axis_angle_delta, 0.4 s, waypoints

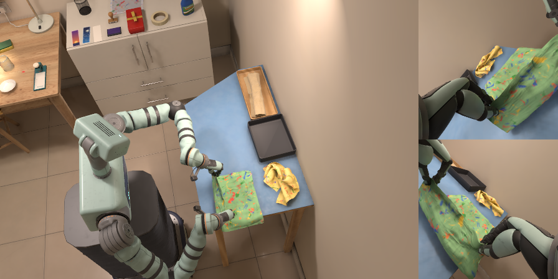R 472 -179 86, -3 19 -98, 97 22 2, 0, tips 13 32 105, 18 41 105, 3 41 106. L 475 27 88, 0 0 -100, -100 4 0, 0, tips 13 -29 105, 18 -41 105, 3 -40 106. Base. Camera 431 -734 1616, 2 53 -85, 98 -19 -9

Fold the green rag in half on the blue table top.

right position: 3.0 0.2 0.2; rotation: -0.03 0.67 -0.74 10.3; thumb: 0.1 1.3 -0.5; index: -0.1 -0.7 -0.3; middle: 0.1 -0.6 -0.4
left position: 3.7 0.2 0.1; rotation: 0.01 0.94 0.34 8.5; thumb: 0.1 -1.4 -0.4; index: -0.1 0.8 -0.3; middle: 0.1 0.5 -0.3
base: 0.0 0.0 0.0
